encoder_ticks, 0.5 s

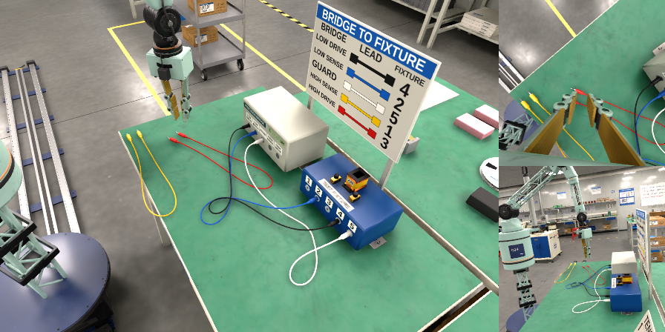R joints -58 55 118 -5 6 -38, 380 564 108, 2 1 -100, 98 19 2, 28. Torso joints 321. Base. Camera 1057 -214 841, -32 63 -71, 89 46 1
1383,2670,3395,1993,2113,1619,28,321,0,0,2048

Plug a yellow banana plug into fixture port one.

1307,2657,3540,2050,1994,1272,28,321,0,0,2048
